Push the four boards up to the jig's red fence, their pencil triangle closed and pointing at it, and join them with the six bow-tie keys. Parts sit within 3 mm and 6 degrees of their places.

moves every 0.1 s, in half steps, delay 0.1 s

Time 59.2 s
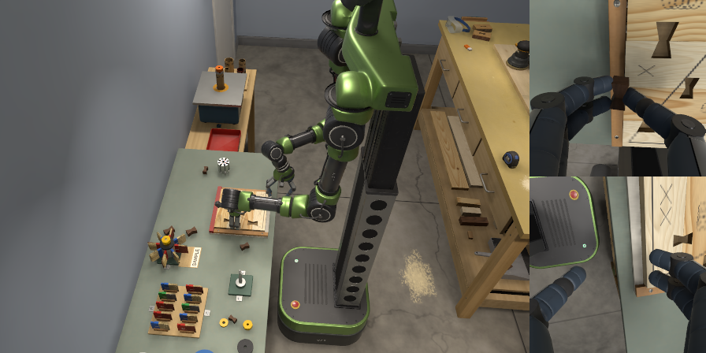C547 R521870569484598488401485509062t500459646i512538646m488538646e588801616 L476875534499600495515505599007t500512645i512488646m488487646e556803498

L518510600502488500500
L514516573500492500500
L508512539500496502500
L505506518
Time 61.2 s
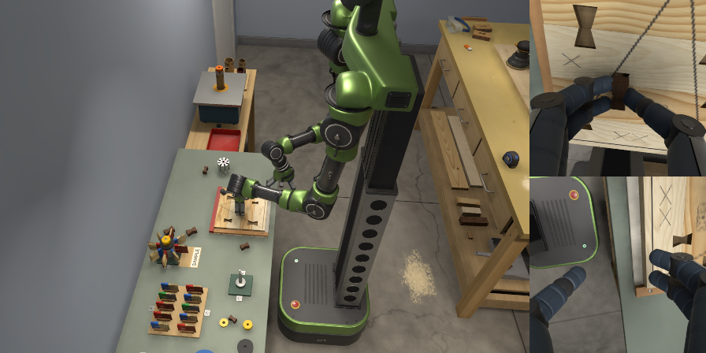C547 R521870569484598488402485509062t500459646i512538646m488538646e588801616 L479878552500600494506506600007t500512645i512488646m488487646e555802501

L502506500
L502508500
R502500500
L502506500
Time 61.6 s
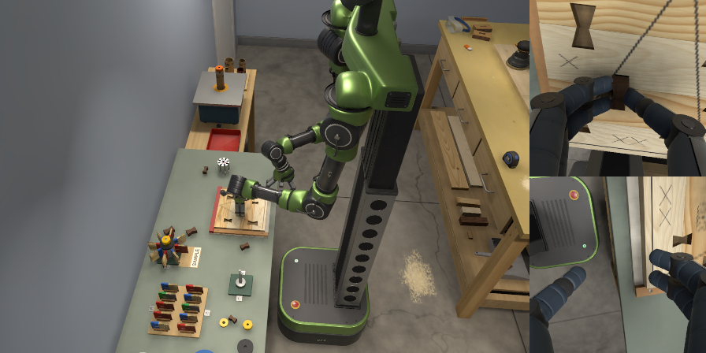C547 R521870569484598488402485509062t500459646i512538646m488538646e588801616 L479880552500600494506506600007t500512645i512488646m488487646e554802501

L502504500
L502504500t500494498i500506498m500506498
Lt500498499i500502499m500502499
Lt500501500i500499500m500499500
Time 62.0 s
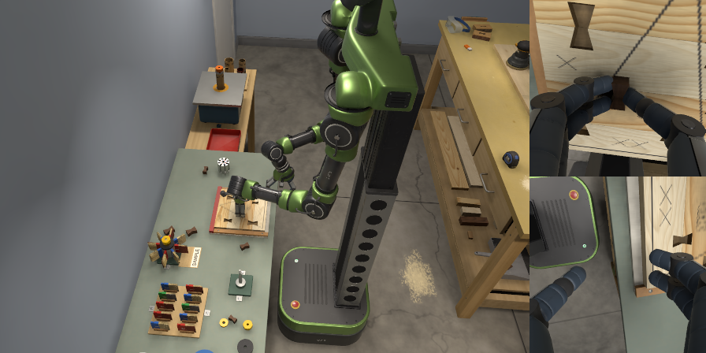C547 R521870569484598488402485509062t500459646i512538646m488538646e588801616 L479881552500600494506506600008t500512645i512488646m488487646e554802501

Lt500502500i500498500m500498500
Lt500503500i500496500m500496500
Li500497500m500497500
Lt500502500m500498500
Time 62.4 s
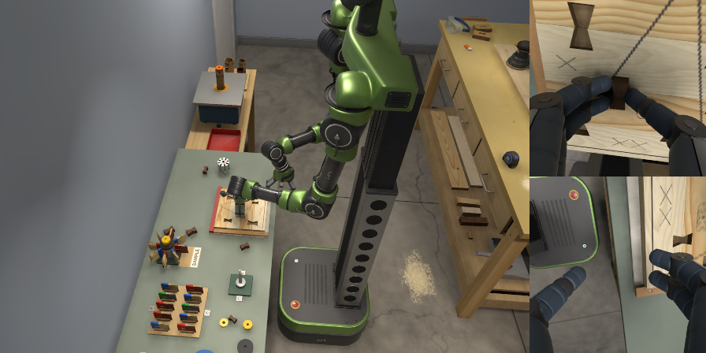C547 R521870569484598488402485509062t500459646i512538646m488538646e588801616 L479881552500600494506506600013t500515645i512485646m488485646e554802501

Lt500502500i500498500
Lt500502500m500499500
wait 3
L502472498t500501500
L502446488500496500500t500505500i500495500m500495500
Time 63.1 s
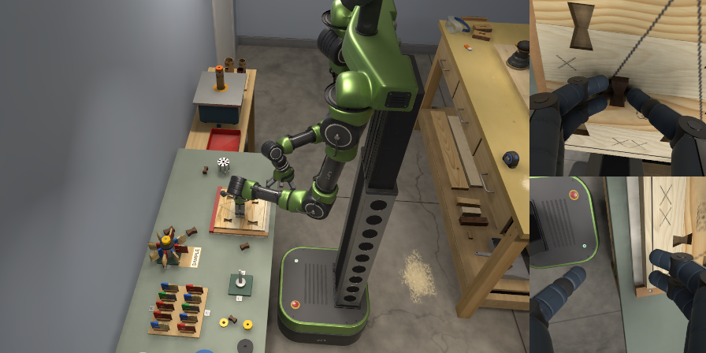C547 R521870569484598488402485509062t500459646i512538646m488538646e588801616 L479881552500600494506506600018t500518645i512483646m488483646e554802501

L509444448500480500500
L516464401500462500500
L519484368500450502500
L520496356500446502500
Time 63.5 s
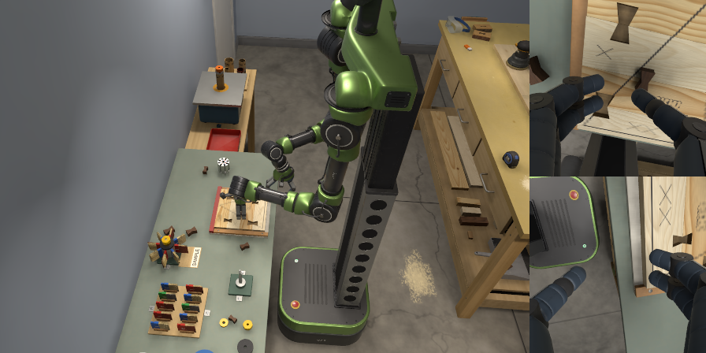C547 R521870569484598488401485509062t500459646i512538646m488538646e588801616 L481873541501600494492506600027t500522645i512478646m488478646e560803498

L520506360500448502500
L518516372500452500500
L513528405500464500500
L510536440498478500500
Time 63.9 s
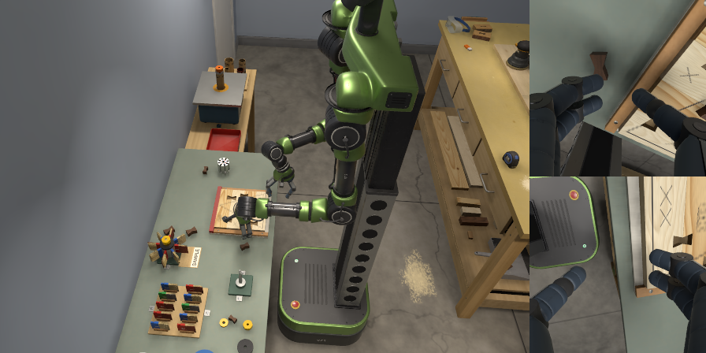C547 R521870569484598488402485509062t500459646i512538646m488538646e588801616 L484874517502600496462504592028t500523645i512478646m488478646e573802496

L506530471498490500500
L503516490
hold
hold
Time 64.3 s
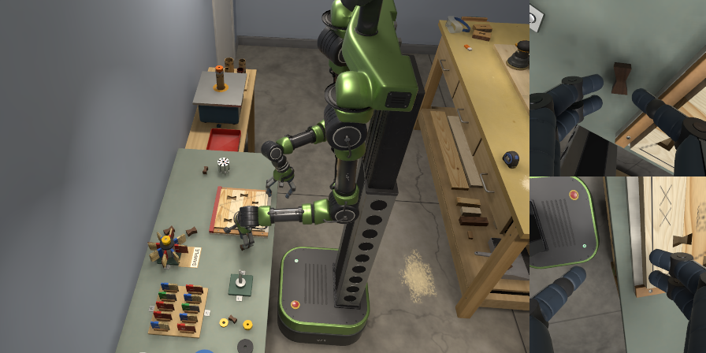C547 R521870569484598488401485509062t500459646i512538646m488538646e588801616 L485878512502600496456505590028t500523645i512478646m488478646e575802497

hold
L502518500t500499500i500501500m500501500
L502536502500502502500t500496499i500504499m500504499
L502548502t500499500i500501500m500501500
L502544502t500496499i500504499m500504499
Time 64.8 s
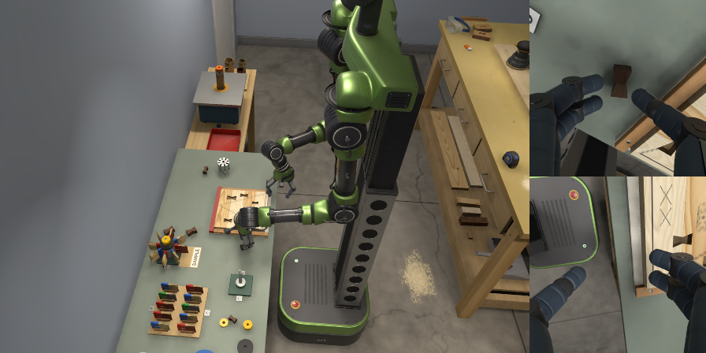C547 R521870569484598488402485509062t500459646i512538646m488538646e588801616 L485881512502600496456505590026t500522645i512479646m488479646e575802497

L502530500t500497501i500504501m500506501
L502516500m500503501
Lt500497501i500503501m500503501
Lt500496500i500505500m500505500
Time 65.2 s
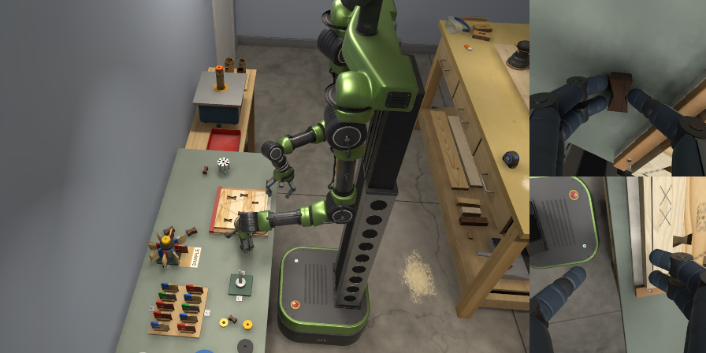C547 R521870569484598488401485509062t500459646i512538646m488538646e588801616 L485887512502600496457504590018t500518645i512483647m488483647e573802497

Lt500495500i500505500
Lt500496499i500504499m500504499
Lt500493497i500506498m500505498
L502494500t500490495i500508496m500508496
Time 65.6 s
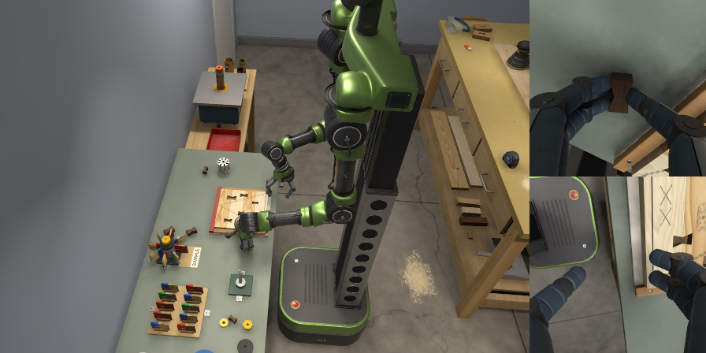C547 R521870569484598488402485509062t500459646i512538646m488538646e588801616 L485887512502600496457504590012t500515646i512486647m488486647e573802497

L502472500
L499448504500502500500i500508497m500509497
L482436531500514500500t500491497
L462438562500530500500
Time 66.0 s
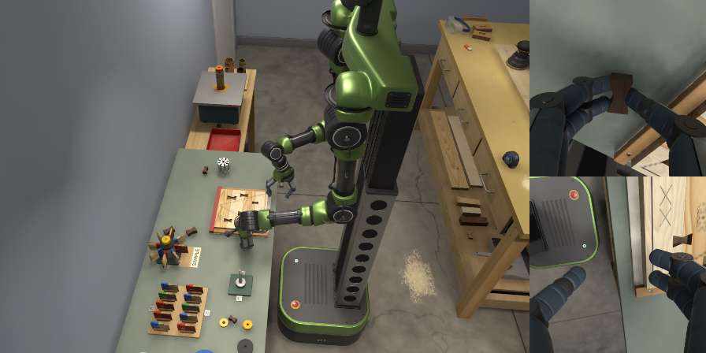C547 R521870569484598488401485509062t500459646i512538646m488538646e588801616 L484884512501600496457504590010t500514644i512487646m488487646e574802497

L442456591500546500500
L430476605500554500500
L431494607500554498500
L436502602500550498500
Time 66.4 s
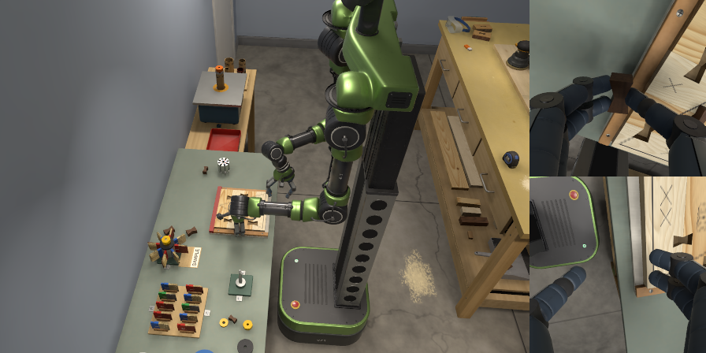C547 R521870569484598488402485509062t500459646i512538646m488538646e588801616 L476875525500600495479505598010t500514645i512487646m488487646e563803497

L451510580502540500500
L466514557502528500500
L484510531
L494504513500506500500
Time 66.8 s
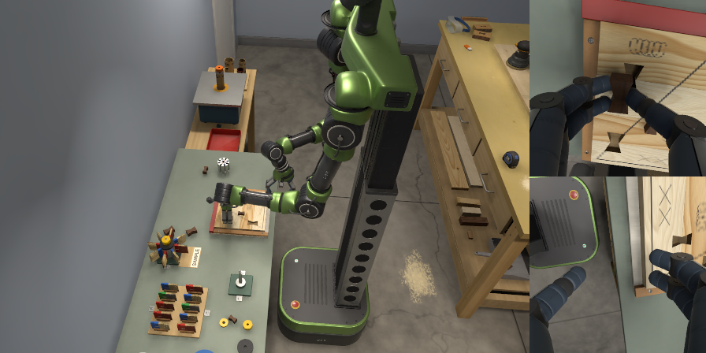C547 R520870569484598488401485509062t500459646i512538646m488538646e588801616 L466877541500600495505505600010t500514645i512487646m488487646e546801502

hold
hold
hold
L502500500
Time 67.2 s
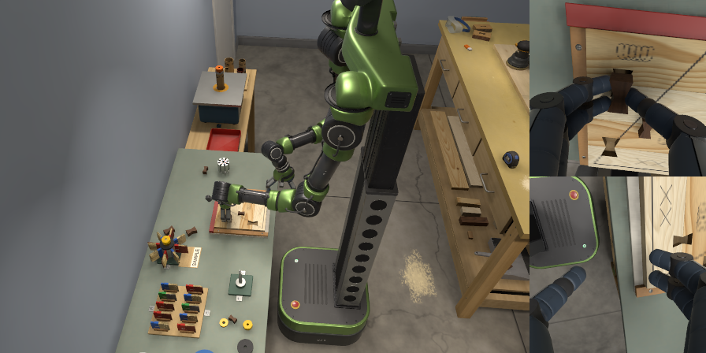C547 R521870569484598488402485509062t500459646i512538646m488538646e588801616 L465878542500600495507505600010t500514645i512487646m488487646e544801503

L502504500498500500500
L502508500
L502508500
L500508500498500500500
L502508500
